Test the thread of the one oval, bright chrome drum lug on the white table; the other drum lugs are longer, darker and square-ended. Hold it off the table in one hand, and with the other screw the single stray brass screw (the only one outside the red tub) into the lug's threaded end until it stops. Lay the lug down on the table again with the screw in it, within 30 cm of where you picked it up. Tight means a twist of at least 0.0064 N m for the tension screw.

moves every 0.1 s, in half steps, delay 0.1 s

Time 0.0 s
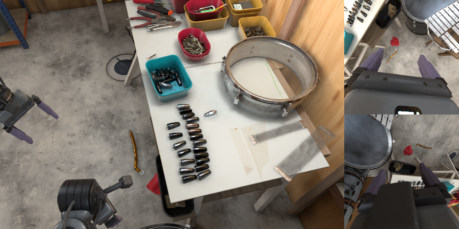C555 R456691304502598520436486576094e398640230 L401681359547588491432529432094e342567415

hold
B500503498
B501511491
B501521483
B502532475
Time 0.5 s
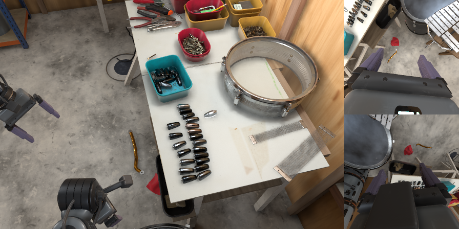C555 R456691305503598520438486577094e398640232 L402681361547588490431529433094e343567417

B503542467
B504549461
B504555456
B505560452
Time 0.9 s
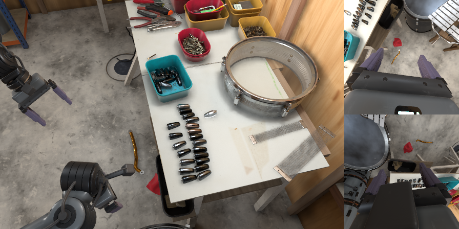C555 R456691315505598520446486583094e391640246 L409681376545588485424529441094e355567436

B506564449
B506565449
B506564449
B506561451
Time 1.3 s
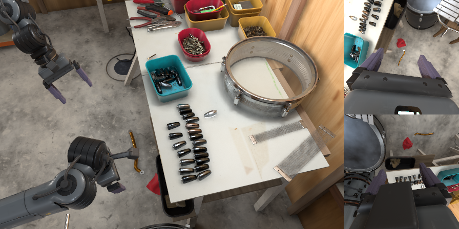C555 R459691329508598519460485591094e384640271 L422681397542588478416529454094e377567464

B505557454
B504552458
B503545464
B503536471
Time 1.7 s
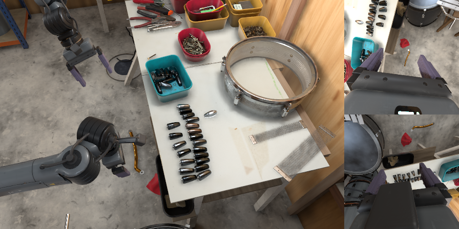C555 R463691340511598518473486595094e380640294 L435681413539588472410529466094e402567486

B502526479
B501516487
B500507494
hold
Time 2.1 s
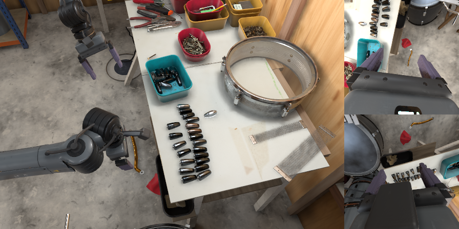C555 R465691345512598517479486597094e380640306 L442681419537588470409529471094e415567496

hold
hold
hold
R505490494501498493500 L508502515499494504460
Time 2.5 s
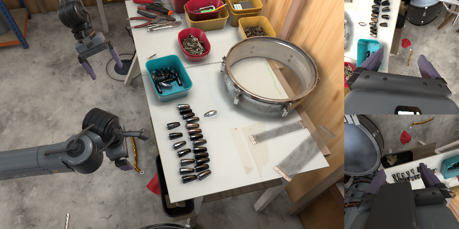C555 R465691345512598517479486597094e380640306 L442681419537588470409529471094e415567496

R509480487505496486460 L517506535498484509460
R519462477506494476460 L528512561496470513460
R525446466510490466460 L538516586494456519500
R531432458512484457500 L545518599494446524500
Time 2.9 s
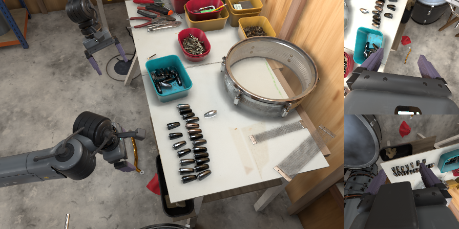C555 R468684341525594521473486595094e377641301 L446683429535590474413520455087e420561495

R532422453514480453500e467500415 L547518606495440526460
R530416452515476454460 L547518606495434526464
R529414453515472457460 L545518601497430527500
R530414452515470460469 L544518597498426526500
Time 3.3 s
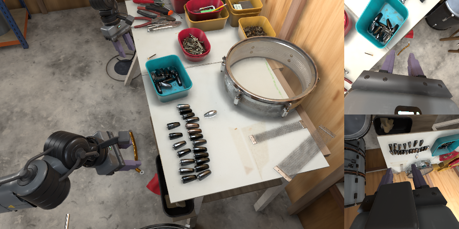C555 R474667331550578537453489588045e371641284 L457687452526595485441503419030e426552493

R529416451514468464500 L541516595499424521500
R526416454514468467500e523484448 L538516592499424521500
R526416454514466470500e532474432 L538514586498422520500
R523418454513464474500e541456399 L536514582499422518500
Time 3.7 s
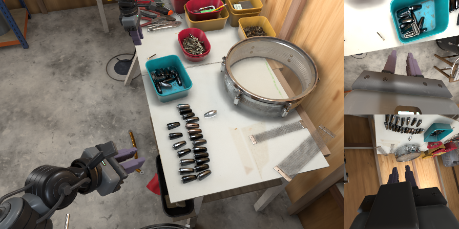C555 R480648320558558558431496572021e373638271 L466691473515599495496496400030e424555494

R521418451512466478500e545438386 L534514575499426516500
R518426457511470483500e541440408 L530512571501430514500
R515438465511472485500e537448433 L527510565501436514500
R510456477508480491500e526460456 L518508546499452510500
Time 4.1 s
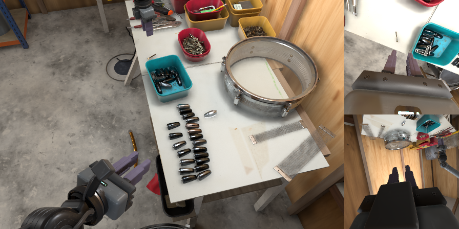C555 R485631310549544575415504553021e382627249 L474694490504600500551498414030e418569495

R506474484504488496500e516472474 L511506526500470506500
R501490493503494497500e508486488 L503504514502486504500
hold
L500500500
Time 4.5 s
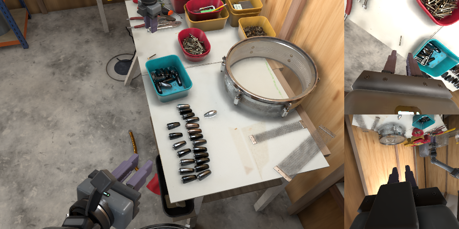C555 R486626307544540580411505546021e386620242 L476695495500600499567500426030e418579493

hold
hold
R501508501e503508500 L500508500e499508501
R501522501e503522500 L500522500e499522501
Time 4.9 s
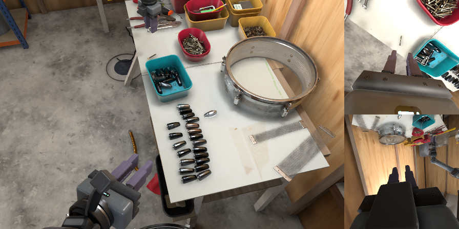C555 R486626307544540580411505546021e386620242 L476695495500600500567500426030e418580493

R500536500e500536500 L499536501e499536501
R499546499e499542501 L500546500e499546499
R500552500e497542500 L500552500e500552497
R500544500e500540500 L500546500e500544500
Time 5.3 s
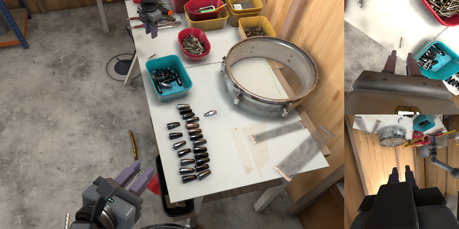C555 R486635307544540580411505546021e386627242 L476704495500600500567500426030e418587493

R500540500e500540500 L500542500e500540500
R499538501e500540500 L500538500e499538501
R499542501e500542500 L500540500e499540501
R500540500e501542501 L500540500e500540500
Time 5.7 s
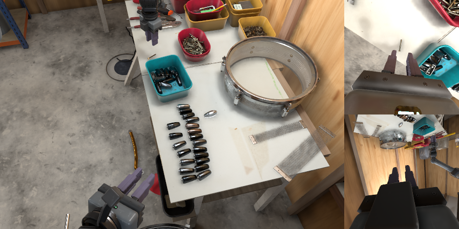C555 R486644307544540580411505546021e386637242 L476713495500600500567500426030e418597492

R500538500e501540501 L500540500e500538500
R500532500e503536500 L500532500e500532503
R500520500e504528498 L501520501e499518504
L501506501e500504503
